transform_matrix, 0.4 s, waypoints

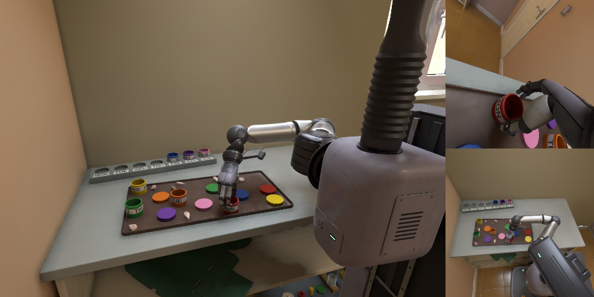R 246 -302 48, -1 0 -100, 55 84 0, 60, tips 12 3 105, 20 76 105, 5 76 105, -8 34 55. Base. Camera 393 345 461, -18 -92 -35, -98 19 0
matrix: -0.838 0.546 -0.005 0.246 0.546 0.838 0.002 -0.302 0.005 -0.001 -1.000 0.048; gripper: 0.060; thumb: 0.012 0.003 0.105; index: 0.020 0.076 0.105; middle: 0.005 0.076 0.105; ring: -0.008 0.034 0.055
base: 0.000 0.000 0.000

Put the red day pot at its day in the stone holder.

matrix: -0.837 0.547 -0.004 0.247 0.547 0.837 0.000 -0.303 0.004 -0.002 -1.000 0.040; gripper: 0.055; thumb: 0.013 0.007 0.105; index: 0.019 0.071 0.105; middle: 0.005 0.071 0.105
